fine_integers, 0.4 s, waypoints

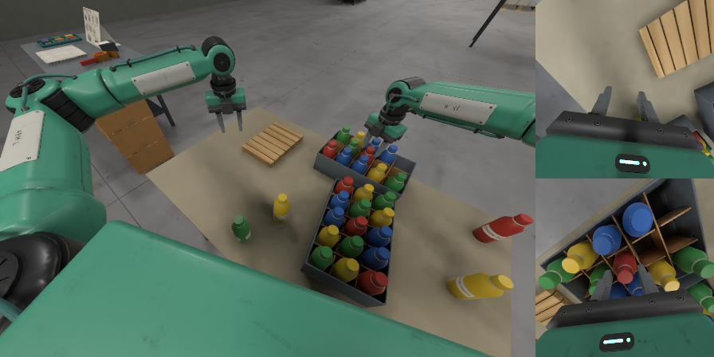R 717 -186 138, -1 0 -100, -68 -73 1, 48. L 576 300 221, 0 0 -100, 47 -88 0, 48. Base. Head 18 51. Camera 128 24 589, 59 19 -78, 31 -95 0
71730,-18553,13831,29199,-11523,-129,4761,57618,30006,22066,30475,7603,24,4762,0,0,0,3157,8977

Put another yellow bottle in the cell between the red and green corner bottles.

70545,-17535,17351,29214,-11533,-125,4762,57643,29988,22054,30488,7605,27,4762,1,1,-2,3129,8977
